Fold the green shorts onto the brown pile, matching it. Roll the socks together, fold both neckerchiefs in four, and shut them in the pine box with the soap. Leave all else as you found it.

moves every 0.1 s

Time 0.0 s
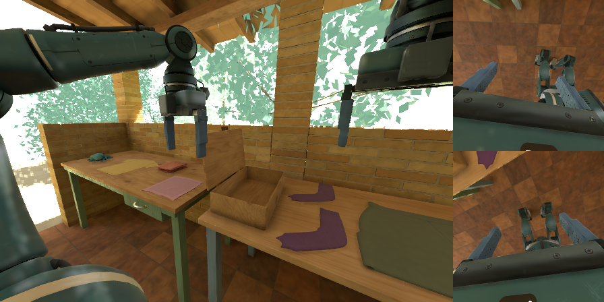C512 R555507305500600501576501435110e556482235 L472516338500600500576500434110e416486296 E541512

hold
E492502
E470508
E438517
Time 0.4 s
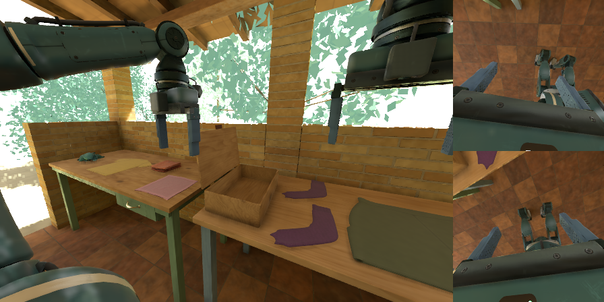C513 R550507309500600501580501440110e555482239 L465515336500600500580500439110e411486290 E537513

E405526
E377533
E360538
E354539
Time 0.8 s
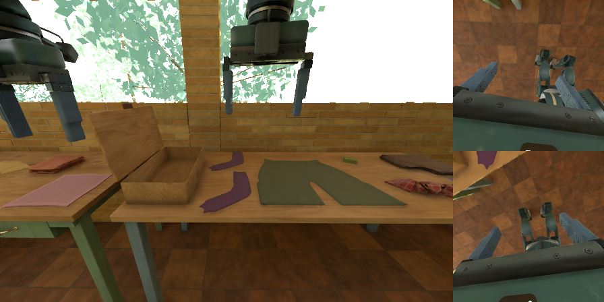C521 R503504325499600500599501487110e542479268 L415512307500600500599500487110e392483241 E507521

E361538
E379533
E407525
E443515
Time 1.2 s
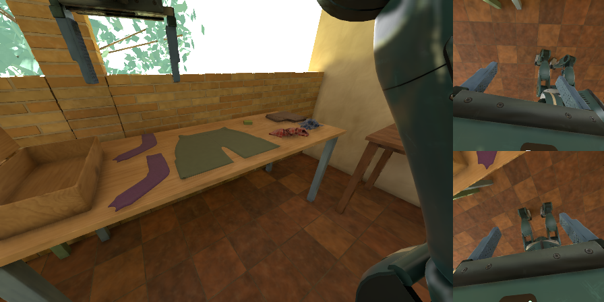C529 R456501318499600500593501537110e518476286 L388510259500600500593500536110e399480190 E479529

hold
hold
hold
hold
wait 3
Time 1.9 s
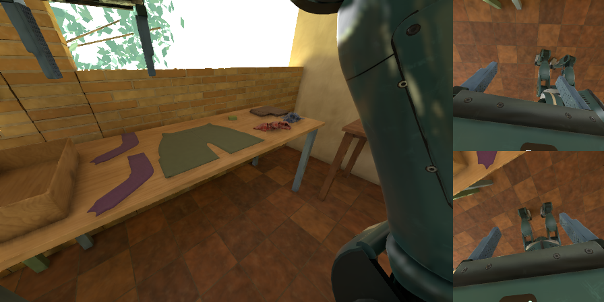C530 R451501315499600500591501542110e514476287 L386509253500600500591500542110e402480184 E475530

E511499
E532498
E560495
E589493
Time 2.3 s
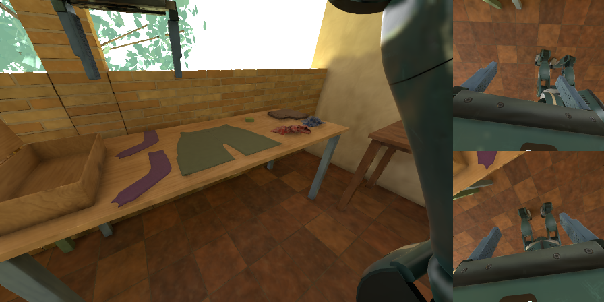C529 R464501321499600500596501528110e523476284 L391510269500600500596500528110e396480199 E484529

E617491
E639489
E656488
E666487
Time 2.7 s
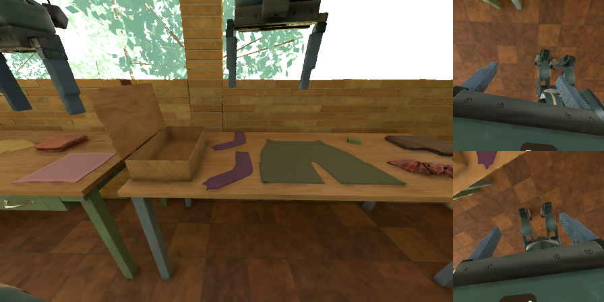C527 R521502323499600501595501469110e548477259 L431510321500600500595500469110e396481260 E518527

E668487
E663487
E651488
E633490
